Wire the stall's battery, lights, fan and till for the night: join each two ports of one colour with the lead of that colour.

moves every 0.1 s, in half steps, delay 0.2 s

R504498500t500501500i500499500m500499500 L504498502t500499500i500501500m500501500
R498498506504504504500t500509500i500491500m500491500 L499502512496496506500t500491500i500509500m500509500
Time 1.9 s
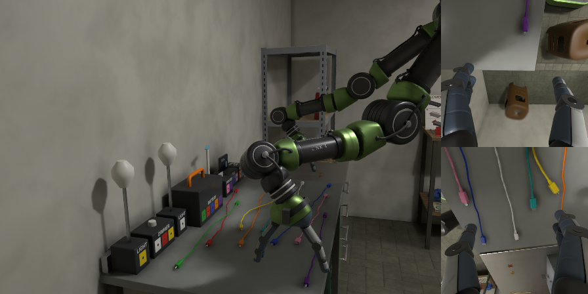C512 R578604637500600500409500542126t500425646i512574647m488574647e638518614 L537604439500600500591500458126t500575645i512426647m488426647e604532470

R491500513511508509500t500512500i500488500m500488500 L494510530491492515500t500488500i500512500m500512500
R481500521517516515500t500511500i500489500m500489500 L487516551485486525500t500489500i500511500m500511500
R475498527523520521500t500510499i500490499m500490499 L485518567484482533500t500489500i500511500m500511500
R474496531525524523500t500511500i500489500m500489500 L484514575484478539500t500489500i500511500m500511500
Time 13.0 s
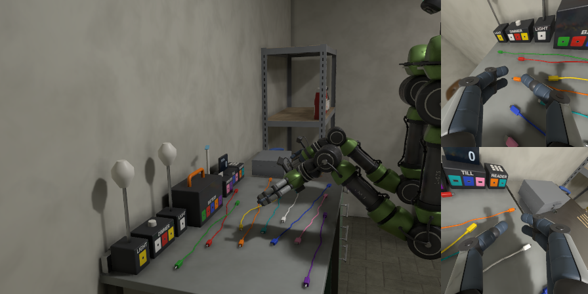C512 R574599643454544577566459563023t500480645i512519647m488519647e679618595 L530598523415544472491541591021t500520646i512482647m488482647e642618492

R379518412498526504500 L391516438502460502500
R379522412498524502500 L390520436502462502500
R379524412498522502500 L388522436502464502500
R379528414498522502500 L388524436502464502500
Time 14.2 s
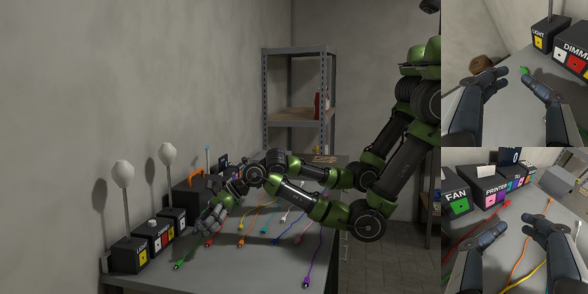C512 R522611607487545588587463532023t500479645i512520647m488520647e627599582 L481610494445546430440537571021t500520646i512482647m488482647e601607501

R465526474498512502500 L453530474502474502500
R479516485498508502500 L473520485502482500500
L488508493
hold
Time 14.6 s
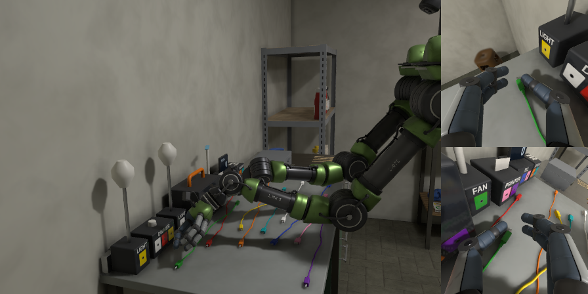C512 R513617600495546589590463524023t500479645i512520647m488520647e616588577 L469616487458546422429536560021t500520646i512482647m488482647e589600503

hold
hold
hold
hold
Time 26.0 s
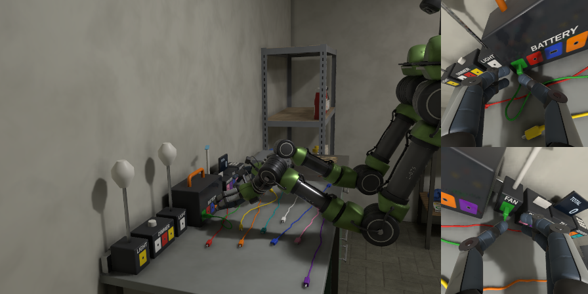C512 R514609608426546549521447582022t500480646i512518646m488519647e638607595 L498611549412545512538555574016t500516645i512483647m488483647e614612502

R602504581491538511500 L514490499506456504500t500501500
R606510583491538511500 L514494501506454504500t500501500
R606516581491538511500 L516494499506452504500
R602524579489540511500 L516496499506452506500
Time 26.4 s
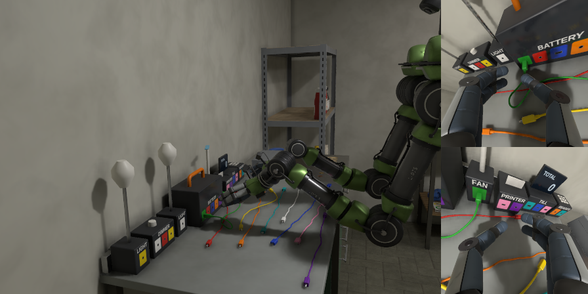C512 R529608619434545560540453579022t500480646i512519647m488519647e649612596 L502608547411545497524553581021t500520646i512481647m488481647e617614503

R596532573489540511500 L516496499506450506500
R579536562491536511500 L516500499508450506500
R561536547492532508500 L516500499508450504500
R538526528494522506500 L518502497508450504500
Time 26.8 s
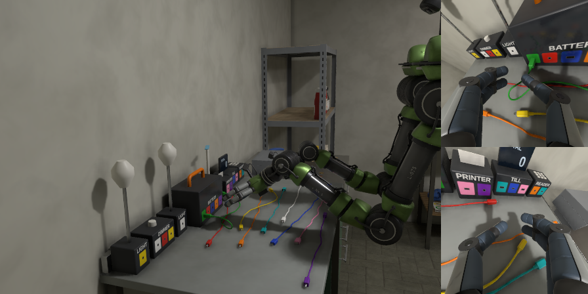C512 R544612632445546570558460571022t500480646i512519647m488519647e661616597 L504608547413543475500551586022t500520646i512481647m488481647e619614506

L518504497506450504500
L518506497506450506500
L518506497506450506500
L518508497508452506500
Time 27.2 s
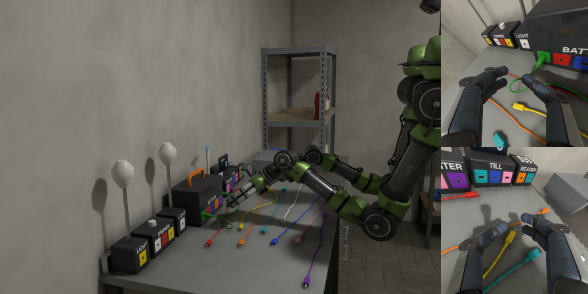C512 R550617637452546575567464565022t500480646i512519647m488519647e668617596 L507609546422543454476547585022t500520646i512481647m488481647e618613510

L516510497508452506500
L516512497508452504500
L514514497506450504500
L514514497506450504500
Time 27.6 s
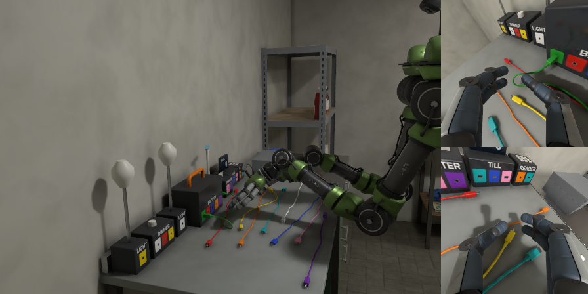C512 R550617637453546575567464565022t500480646i512519647m488519647e668617596 L509610545435543437454543577022t500520646i512481647m488481647e616611514

L512516495506450506500
L510518497506452506500
L510520497506454504500
L506520498506458504500
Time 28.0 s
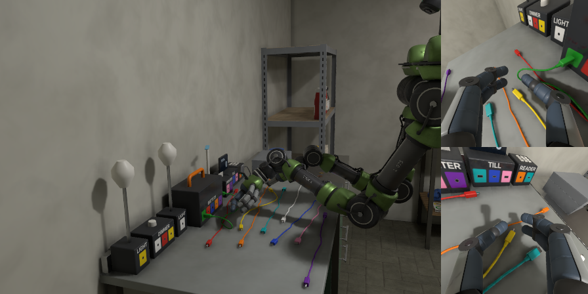C512 R550617637453546575567464565022t500480646i512519647m488519647e668617596 L511613544453544424434539564022t500520646i512481647m488481647e612608520

L506518498506462502500
L504512498504474502500
hold
hold
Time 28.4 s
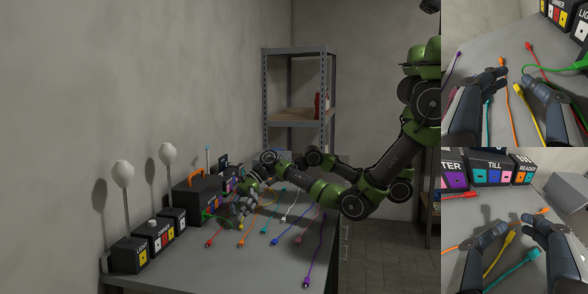C512 R550617637452546575567464565022t500480646i512519647m488519647e668617596 L513616544470546416420536548022t500520646i512481647m488481647e607603525

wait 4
L502500498
R502498498 L502500496
hold
hold
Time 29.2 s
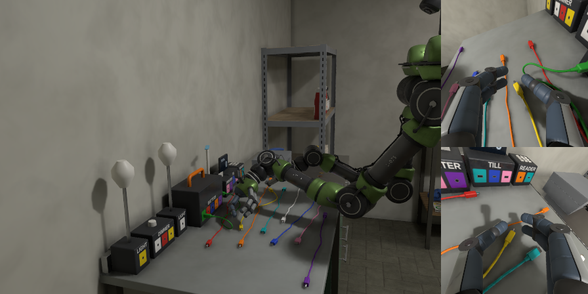C512 R550617637452546575567464565022t500480646i512519647m488519647e668617596 L513617544474546415418536545022t500520646i512481647m488481647e605602527

hold
hold
R502510496500512500500t500501500i500499500m500499500 L502520498
R502522494500524498500 L502540498502498500500
R501530490502532498500 L502550498
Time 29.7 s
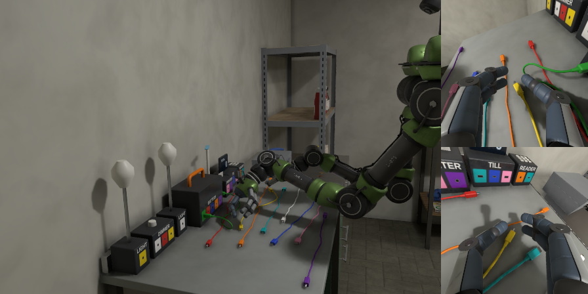C512 R550617637453546575567464565022t500480646i512519647m488519647e668617596 L513617544474546415418536545022t500520646i512481647m488481647e605602526

R499534490502534500500 L502546498t500499500i500501500m500501500
R502534492502526500500 L502536500t500495499i500504499m500504499
R502534494 L502526500t500496500i500504500m500504500
R502528496 L502516500t500495500i500505500m500505500
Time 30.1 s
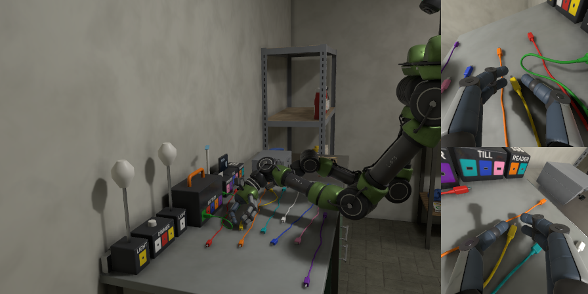C512 R551621636465546582576464553021t500481646i512518647m488518647e666617595 L513624544474547415418536545021t500520646i512482647m488481647e606603526

R502522498t500504500i500496500m500495500 L502510500t500496500i500505500m500504500
R502516500t500505500i500495500m500494500 L502506500t500495500i500505500m500505500
Rt500505500i500495500m500494500 L502506502t500495500i500505500m500505500
R502506498t500505500i500495500m500494500 L502502502t500501500i500505500m500501500
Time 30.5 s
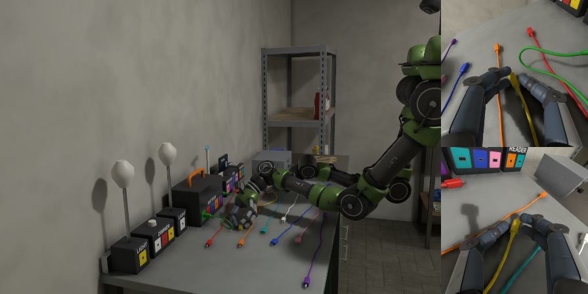C512 R551626635469546583579463549017t500482646i512517647m488516647e665617595 L513627544474547416418535545010t500514645i512487647m488486647e606603526

R502506498t500505500i500495500m500494500 L502502504i500505500m500500499
Rt500499500i500495500m500499499 L502498504i500505500
R502502498t500499500i500495500 L502496506t500486494i500510495m500513495
R504500498i500495500 L503488510500504500500t500472485i500520489m500525489
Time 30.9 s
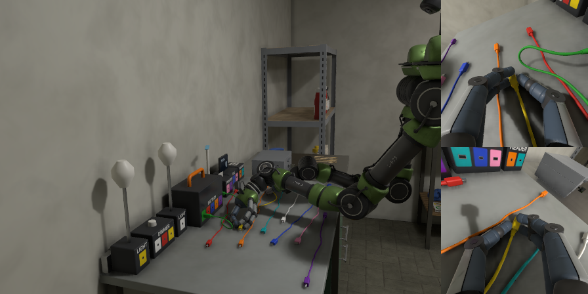C512 R551627635469546583579464549007t500488646i512511647m488513648e665617595 L513627544474547415418535545006t500513645i512493647m488486647e606603526

R504496496t500506498i500495498m500492497 L503478512500510500500t500468480i500522486m500529486
R506490492498496500500t500521490i500485492m500480492 L505464514500518500500t500478487i500513492m500527487
R507480488498490500500t500533479i500476485m500470485 L507452516500524500500t500486493i500507495m500525488
R507464484500482500500t500527483i500482489m500472486 L507438520500530500500t500491497i500504498m500522490
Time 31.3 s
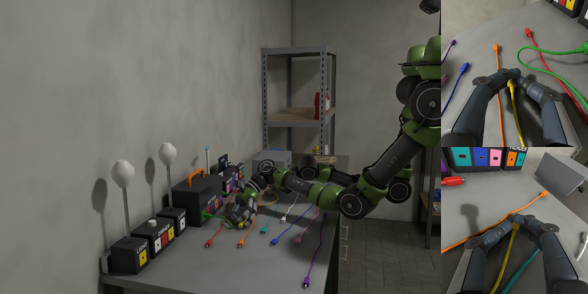C512 R551627635469546583579463550003t500489645i512505646m488513647e666617595 L513625546472547416419536547000t500505642i512502642m488485648e606603526

R509450480500476500500t500518490i500490495m500473487 L507434524500532500500
R509438476500470500500t500511495i500495498m500476489 L505448520500526500500
R511436475500468500500t500509496i500496498m500477490
R507450480500474500500 Lt500488494m500522490
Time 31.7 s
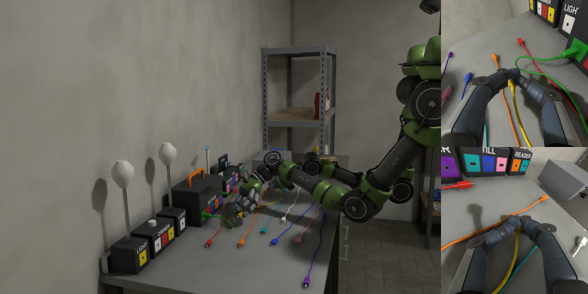C512 R552622632462547580574464557000t500494642i512498642m488514648e668617595 L513617549460547422427536559000t500507643i512501643m488486648e609605525

R505470488 L500494500
R502486494
R502494498
hold
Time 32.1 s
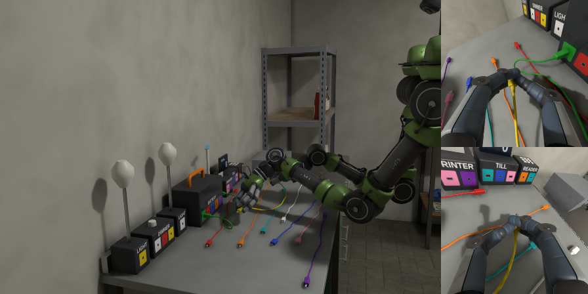C512 R552614629452547574566464566000t500493643i512498643m488514648e670617595 L513614550456547424430536562000t500507643i512501643m488486648e610605524

hold
B500500501
B502502509
B505506523
B509511540
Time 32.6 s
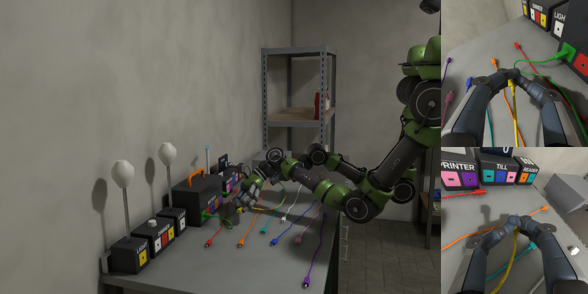C512 R552614629451547574565464566000t500493643i512498643m488514648e670617595 L513614550456547423430536562000t500507643i512501643m488486648e610605524

Lt500489495m500523489 B513515554
B515518565
B516519570
B516519572
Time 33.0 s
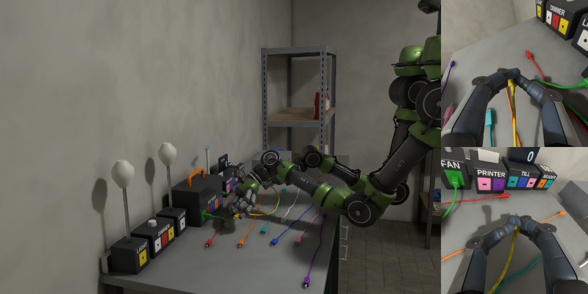C512 R539614614444547568558464573000t500493643i512498643m488514648e659617591 L509614531464547419424536554000t500507643i512501643m488486648e607605514

B515518569
B513516561
Rm500477489 B511513549
B508509535
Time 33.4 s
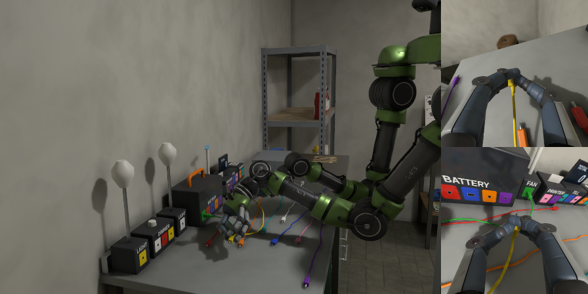C512 R517614577431547556543464583000t500493643i512498643m488513648e640617580 L504614490481547414415536538000t500507643i512501643m488486648e604605494

B504505518
hold
hold
Lt500490496
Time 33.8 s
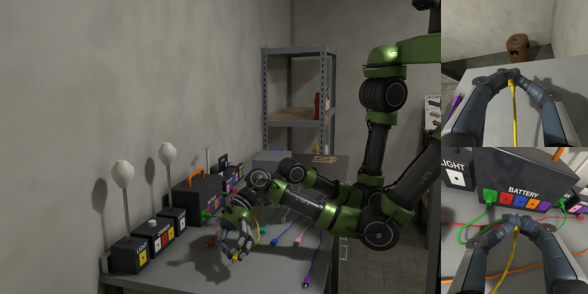C512 R509614556426547548533463587000t500492643i512498643m488513648e631617572 L505614467491547412411536529000t500507643i512501643m488486648e605605483

hold
hold
hold
Rt500510496m500477488
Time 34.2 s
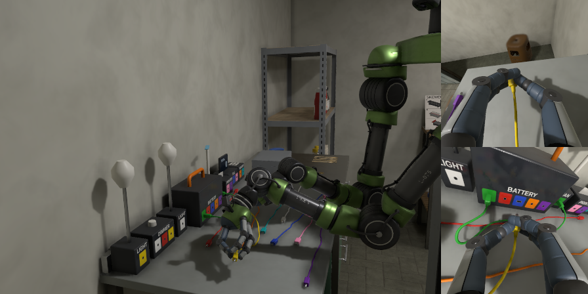C512 R510614557426547548533464587000t500492643i512498643m488513648e631617572 L506614469490547412411536529000t500507644i512501643m488486647e605605483

hold
hold
hold
L498494498500512500500
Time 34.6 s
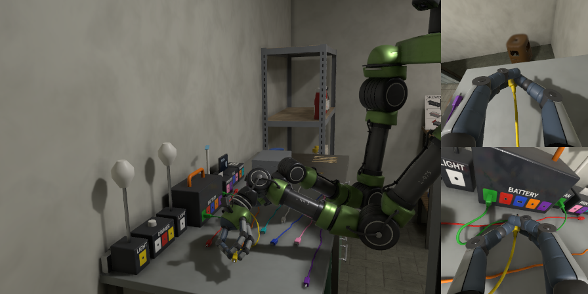C512 R509614557426547548533464587000t500492644i512498642m488513647e631617572 L506614468491547412411536529000t500507644i512501643m488486647e605605483

R502496496 L496488496498524500500
R507480484502498498500 L492484494498536500500
R510464465506496498500 L488484493498544500500i500505497m500524488
R503454440510496495500 L482484493498548500500
